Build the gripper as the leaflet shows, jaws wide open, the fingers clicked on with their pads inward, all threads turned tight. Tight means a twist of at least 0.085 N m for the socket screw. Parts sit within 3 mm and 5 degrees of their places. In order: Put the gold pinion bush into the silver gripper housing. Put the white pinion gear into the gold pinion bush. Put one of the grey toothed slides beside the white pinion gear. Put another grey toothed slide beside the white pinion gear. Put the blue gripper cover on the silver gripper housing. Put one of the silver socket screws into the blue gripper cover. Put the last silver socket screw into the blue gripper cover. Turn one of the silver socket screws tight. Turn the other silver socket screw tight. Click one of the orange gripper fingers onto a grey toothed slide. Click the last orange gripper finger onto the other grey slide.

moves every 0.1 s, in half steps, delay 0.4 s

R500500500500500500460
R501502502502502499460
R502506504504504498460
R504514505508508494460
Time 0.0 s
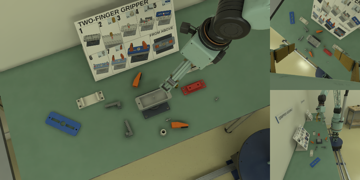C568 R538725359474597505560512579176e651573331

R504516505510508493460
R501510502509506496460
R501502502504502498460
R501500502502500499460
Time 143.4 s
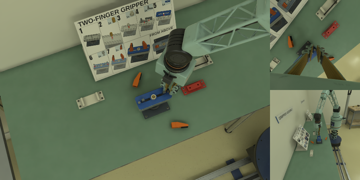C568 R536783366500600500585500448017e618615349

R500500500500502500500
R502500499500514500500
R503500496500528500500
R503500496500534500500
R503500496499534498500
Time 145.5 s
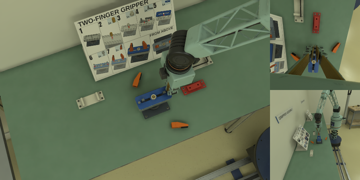C568 R537783364499600500528501404008e619614347

R500502496497532499500
R500502496498520501500
hold
R501502497
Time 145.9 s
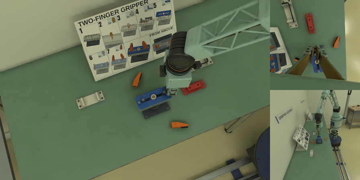C568 R537782364500600501503501400008e618614347

R501502497499500498500
hold
hold
R500500500500500500500
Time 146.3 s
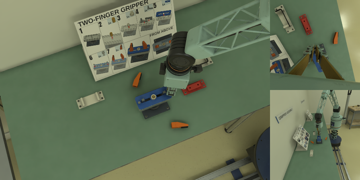C568 R537782363499600500487500401007e619613347

hold
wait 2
R500500500500500500510
hold
hold
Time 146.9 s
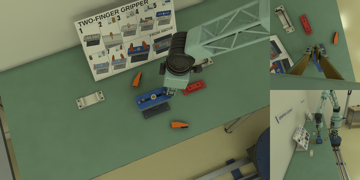C568 R537782363500600500487500401007e618614347

hold
hold
R499496498
R501492497500498500500
R502484495
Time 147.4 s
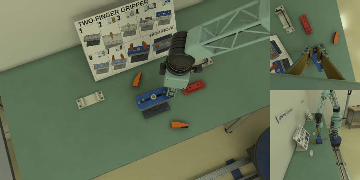C568 R537782363500600500487500401018e619613347

R502476495500498504500
R505474488503498510500
R508474480504496518526
R510482471507492523500
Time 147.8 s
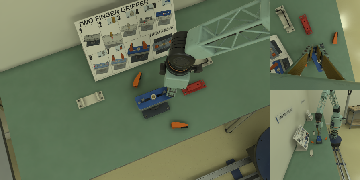C568 R537781363500600500487500401018e619613347

R515490466508490530500
R516500461507490532500
R517504458506488535500
R517510458503488534500
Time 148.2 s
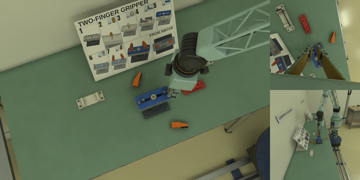C568 R538776359488599503491502400023e627604342

R519516457502490532500
R517522458500490531500
R518526451497490530500
R518532451493490528500
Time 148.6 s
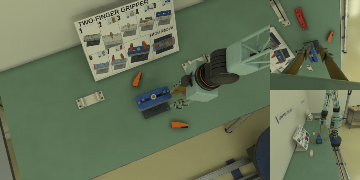C568 R542777350463593506498505400044e634597337

R518536455491490527500
R515540457490490525500
R514538464491492522500
R509530473492494515500
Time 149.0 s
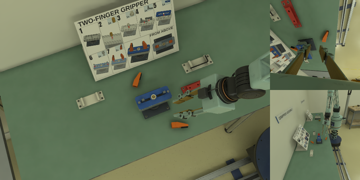C568 R545781342445583503503506400044e632598335

R507522483494496510500
R504514489
hold
hold
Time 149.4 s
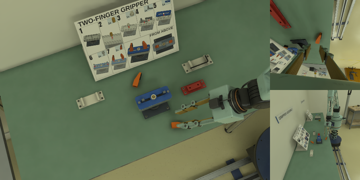C568 R549788334432573496507502400044e622608336

hold
R497508499
R494516501
R491526500500498500500
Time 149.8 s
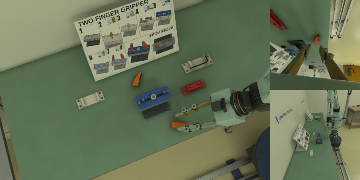C568 R549790332430571494509500400044e617613336

R489530501
R488528499
R491522500
R496514500
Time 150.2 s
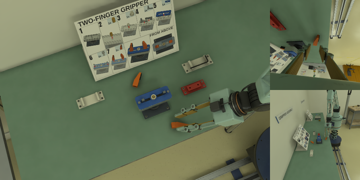C568 R548793333430571494509500400044e616614337

R498508501
R499504498
hold
R500500500500500500460
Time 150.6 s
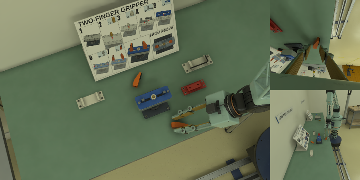C568 R546798332430571493510500400044e611620338

R500500500500500500460
R500500500500500500460
R500500500500500500466
hold
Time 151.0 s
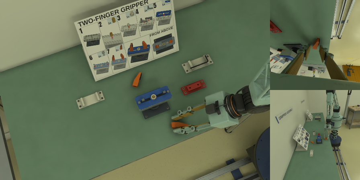C568 R546799332430571493510500400044e611621337

hold
hold
R500494500
R499486503499502498500
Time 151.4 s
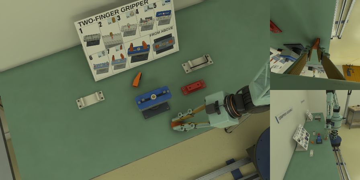C568 R546799332430571493510500400021e611621337

R497470508499506494500
R494456514497512490500
R490444520497518484500
R485438525496524478500
R485438528494526474500
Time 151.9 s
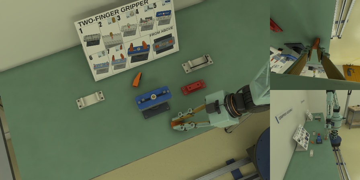C568 R546797333430571494508500400021e612620337

R485442529492528475500
R483452528490530476500
R484462526490530476500
R485468525489528477500
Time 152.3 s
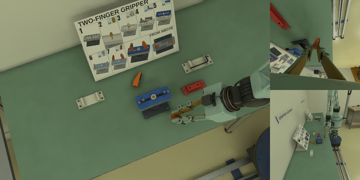C568 R544785338438579500494495400021e623606335

R485472525487526478500
R488478526483526479500
R487482524483526479500
R486484522482526477500
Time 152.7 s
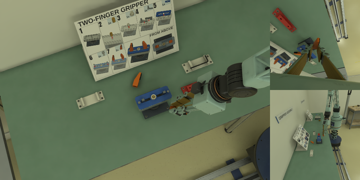C568 R540775344457590505470490405021e635596334

R486484522481526478500
R486486522481524478500
R489488523479522479500
R488492521478522477500
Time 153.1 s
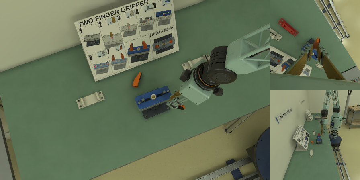C568 R538771348470596501452486413021e635596337

R486494522478522477500
R488494521478522477500
R489496523476520478500
R488500521473518477500
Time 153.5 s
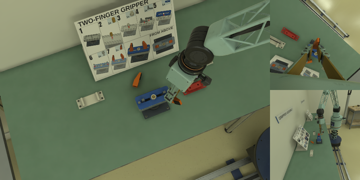C568 R536768353486599491435484426021e631601343

R488504521473518477500
R488508521473516476500
R489510523473516476500
R486516522473514476500
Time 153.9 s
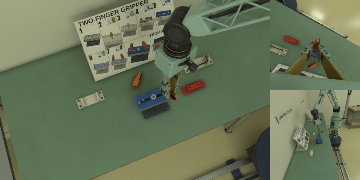C568 R533766358502596474420486442021e621613355

R490520520471512476500
R490526520471510476500
R490528520471510476500
R490528516475508481500
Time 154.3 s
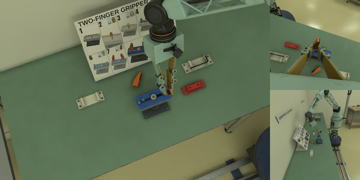C568 R530767362515588456412492453021e612629367

R495528512480506485500
R496522506488504493500
R499516503494502496500
R501510502
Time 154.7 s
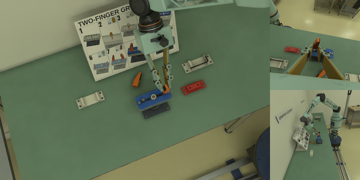C568 R528771366525577441409498460021e604645376

hold
hold
hold
R500502500500498500500
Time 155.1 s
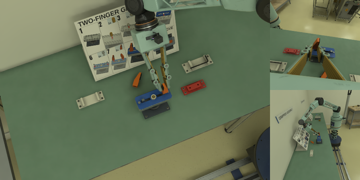C568 R528775367527570434408500462021e600658382

R500506500500496500500
R500510500499496498500
R500510500
R500510500
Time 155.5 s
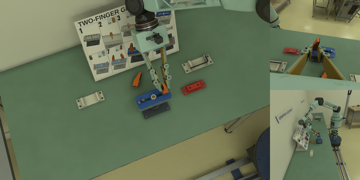C568 R528775367527571435408500461021e600658382

R500510500
R500510500
R500510500
R500510500
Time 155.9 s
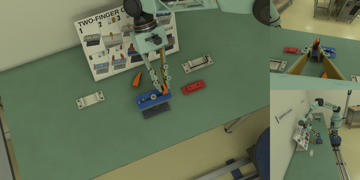C568 R528777367529570435409501459021e599661382

R500510500
R500510500
R500508500
R500510500
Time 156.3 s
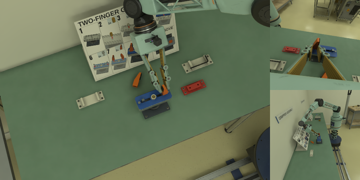C568 R528779367529570435409500460021e598662382

R500510500
R500514500501500502500
R499518498
R499520498
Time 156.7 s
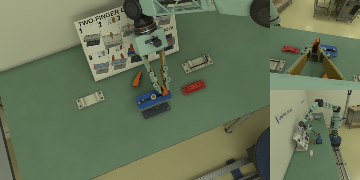C568 R528781367529570435409500460021e598664382

hold
hold
R502510499
R502502499
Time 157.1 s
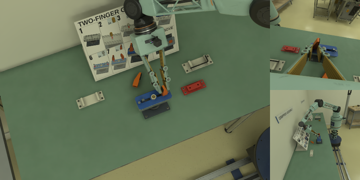C568 R528781368529569434409500459021e598665383

R504498498
R504496500
hold
hold
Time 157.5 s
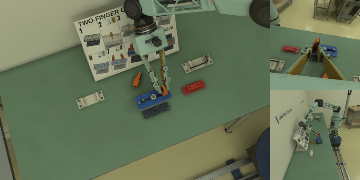C568 R528781367529570434409499460021e598663383

R500500500500500500500
hold
hold
hold
R500500500500500500515
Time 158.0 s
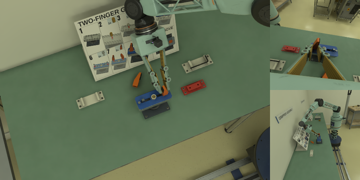C568 R528781367528571435409500460021e598662382

hold
hold
hold
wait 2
R501498502
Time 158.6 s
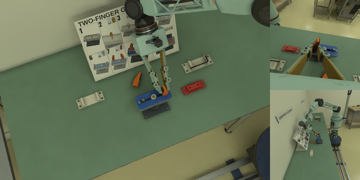C568 R528781368528571435409500460028e598662382

R500492504
R497486508499500498500
R495480512
R490480516500502500500
R483482520503508501500
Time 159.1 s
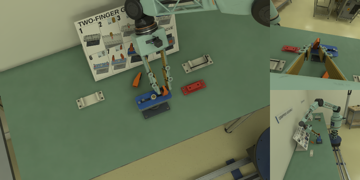C568 R528780368528571435409500460036e599662382

R474492524507514501508
R467506523512522501500
R463518520514528502500
R459526520517532503500
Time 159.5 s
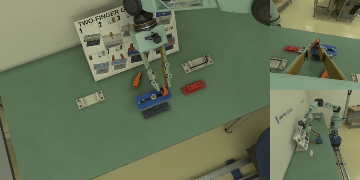C568 R527777370528571435408500460036e599662383

R457530521520534504500
R457530521521534503500
R457530521521536503500
R455530522522536505500
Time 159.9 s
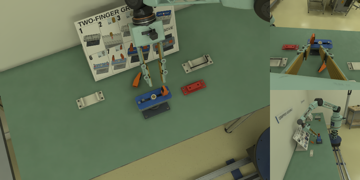C568 R520777375519575437403503474044e600660385

R460526522521534506500
R462524518521530506500
R469520515518524505500
R479512508512518503500
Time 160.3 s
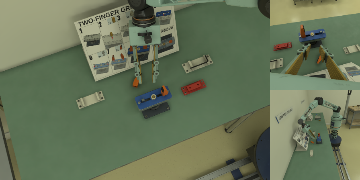C568 R510785380503584446400505502044e602656384

R488508508508512503500
hold
R498502501
hold
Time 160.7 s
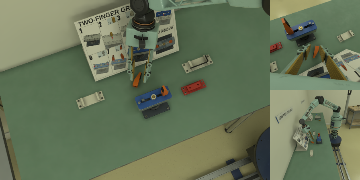C568 R503789384493589455402502520044e602653381

hold
hold
R499506498
R499516498
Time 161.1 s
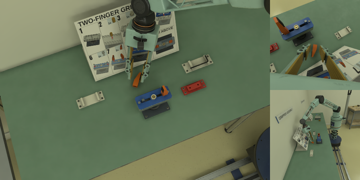C568 R501790385489590458403500525044e603651380

R498526496
R500532496
R499530494
R498524496
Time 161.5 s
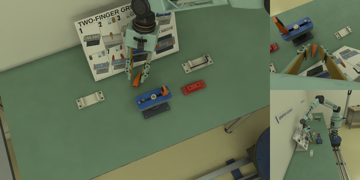C568 R501792384489590459403500525044e602652380

R499514498
R499508498
R499504498
R500502500
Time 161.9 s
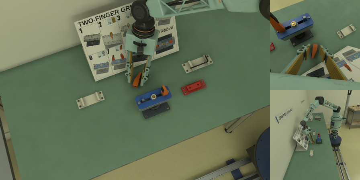C568 R501798383489590459403500525044e601656380

hold
R500500500500500500460
R500500500500500500460
R500500500500500500460
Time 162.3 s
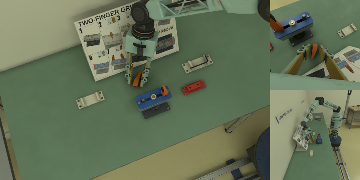C568 R501799383489590459403500525044e600656380

R500500500500500500467
hold
R500500500
R500496500
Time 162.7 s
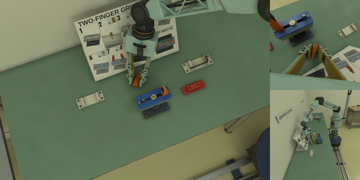C568 R501799383489590459403500525026e600656380

R500492500503500501500
R502482495507498501500
R502472490512496501500
R504462485520494499500
R506456479527492500500
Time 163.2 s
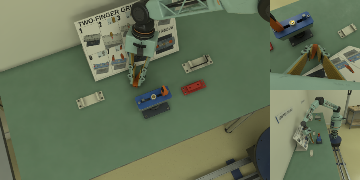C568 R501799383489590459403500525021e600656380

R507454474534490501500
R509456473538490501500
R508460471540488500500
R508464471539488499500
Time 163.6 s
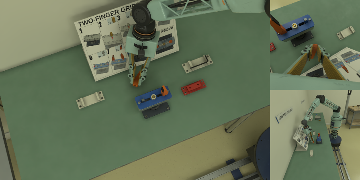C568 R502794381489593465403497523021e602649375

R506468471539488499500
R506472471540488500500
R507474470540490500500
R508476471540490500500
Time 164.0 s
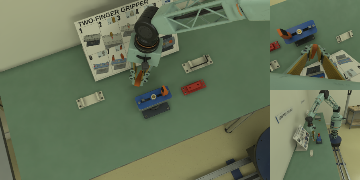C568 R503785376488599487401490514021e606633360

R508478471540488500500
R506480471541488502500
R505480469541490502500
R506486471541490502500
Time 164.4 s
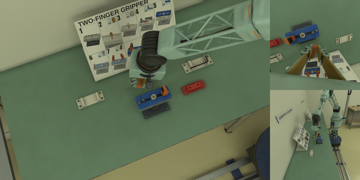C568 R505778370487598513401487502021e609624344

R507488472540490500500
R508488471539490503500
R507490470539490503500
R506494471541490502500
